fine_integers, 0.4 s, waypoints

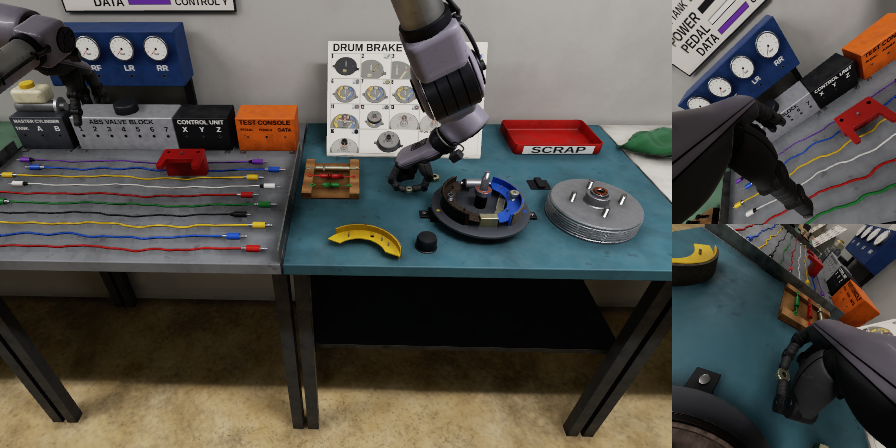R 318 -386 10, 0 1 -100, 24 97 1, 5, tips 15 32 108, 22 58 110, 5 45 62, -12 43 56, -28 40 51. L 335 328 220, 0 0 -100, -100 0 0, 96, tips 15 12 123, 26 -105 124, 5 -106 125, -16 -106 122, -40 -102 103. Base. Camera -588 -223 635, 78 1 -63, 1 -100 -1
31752,-38578,1011,-3776,-31148,-160,459,1506,3205,10768,2190,5848,10966,500,4480,6223,-1175,4255,5561,-2767,3977,5073,33491,32815,22049,-22206,22203,4,9600,1501,1197,12309,2592,-10542,12444,500,-10619,12530,-1612,-10633,12168,-3972,-10202,10319,0,0,0

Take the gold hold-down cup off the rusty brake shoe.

31714,-38533,-262,-3778,-31220,-125,0,1645,4082,10435,2090,4848,10266,500,4483,6215,-1164,4259,5553,-2745,3985,5066,33458,32772,22061,-22210,22215,-7,9600,1500,1194,12310,2592,-10540,12445,500,-10616,12531,-1611,-10632,12168,-3972,-10201,10319,10,4,3
